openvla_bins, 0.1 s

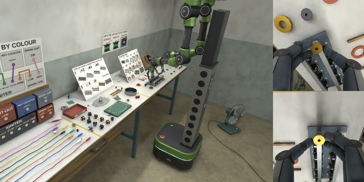R 256 -211 2375, -9 89 44, 89 27 -36, 22, tips 0 -20 145, 12 20 146, -12 18 146. L 141 -133 2197, -9 89 45, -50 -43 75, 24, tips 0 20 145, 12 -22 147, -12 -20 146. Base. Camera 914, 9 -89 -45

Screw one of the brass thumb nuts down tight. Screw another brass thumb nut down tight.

128 128 128 125 149 139 35 128 125 128 128 127 128 128 127 128 128 128 128 126 150 139 36 128 127 128 128 128 128 128 129 128 128 128 128
